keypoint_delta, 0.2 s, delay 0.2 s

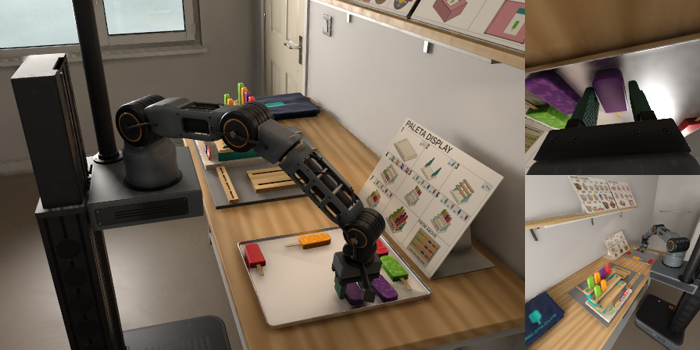R 200 751 893, -4 98 17, -97 0 -25, 49. Base. Camera 775, -1 45 89, 100 1 0

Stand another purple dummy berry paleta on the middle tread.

R500503500500501500500501500 B500500500
